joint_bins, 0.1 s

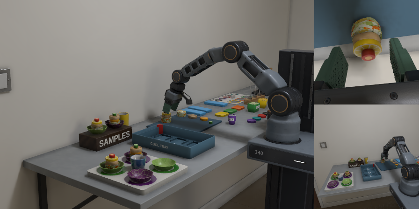R joints 93 46 76 5 39 -12, 39 -615 83, 4 -33 -94, 100 10 1, 61. Torso joints 511. Base. Camera 1761 632 609, -77 -59 -23, -61 79 1

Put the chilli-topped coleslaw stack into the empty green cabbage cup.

128 134 125 131 119 126 167 128 128 128 128
